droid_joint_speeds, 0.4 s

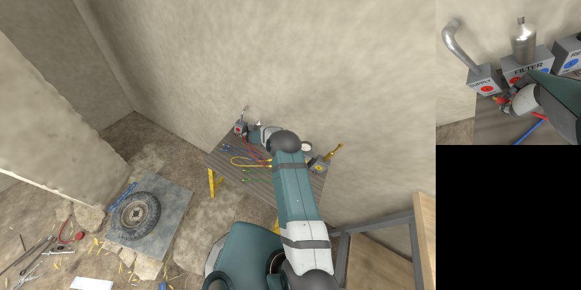R joints -27 67 75 -4 87, 702 371 74, 18 77 -62, 75 -51 -42, 3, tips 15 35 124, 17 60 126, 6 45 63. Torso joints 671. Base. Camera 7 207 856, 55 28 -79, 45 -89 0

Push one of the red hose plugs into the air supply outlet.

[-0.10, 0.07, -0.15, 0.15, 1.34, 1.00, 0.001, -0.002, 0.001, -0.002, 0.004, 0.001, 0.000, 0.000, 0.000, 0.000, 0.000, 0.000, 0.000]
